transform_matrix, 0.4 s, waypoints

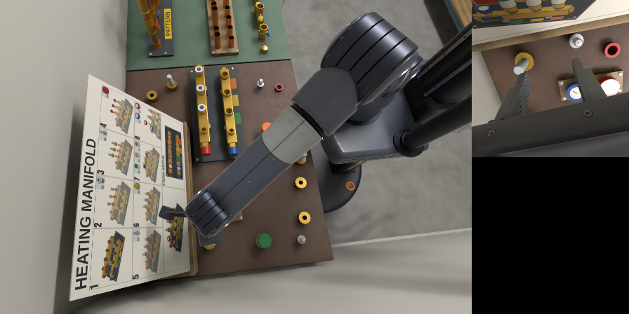R 560 316 118, 12 0 -99, 10 -100 1, 54. Base. Camera 507 369 801, -6 -31 -95, -99 12 3
matrix: 0.988 0.098 0.121 0.560 0.098 -0.995 -0.001 0.316 0.120 0.012 -0.993 0.118; gripper: 0.054
base: 0.000 0.000 0.000

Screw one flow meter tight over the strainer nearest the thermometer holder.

matrix: 0.986 0.106 0.130 0.562 0.106 -0.994 0.006 0.363 0.130 0.007 -0.991 0.092
